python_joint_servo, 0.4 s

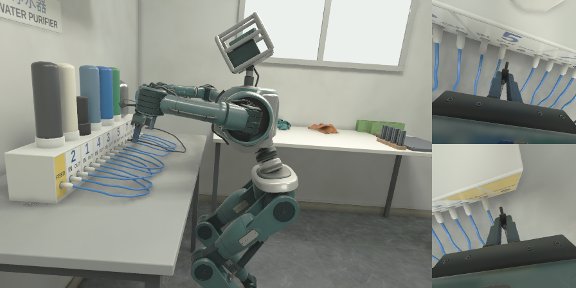R joints 102 64 -95 105 -92 81 -135, 490 -312 80, 25 4 -97, -6 -100 -5, 12. L joints 98 15 -92 92 -96 82 -100, 490 -19 80, 26 -8 -96, 2 -100 9, 12. Torso joints 256. Base. Camera 154 1163 363, -1 -97 -23, -100 -1 7
right.servo_j([1.774, 1.124, -1.662, 1.840, -1.601, 1.421, -2.352])
right.gripper.move(0.012)
left.servo_j([1.719, 0.254, -1.598, 1.612, -1.671, 1.436, -1.741])
left.gripper.move(0.012)
torso.move(0.256)
base.move(0.000, 0.000, 0.000)

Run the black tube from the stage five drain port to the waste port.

right.servo_j([1.718, 1.159, -1.679, 1.811, -1.624, 1.355, -2.457])
right.gripper.move(0.000)
left.servo_j([1.670, 0.159, -1.624, 1.525, -1.712, 1.386, -1.750])
left.gripper.move(0.000)
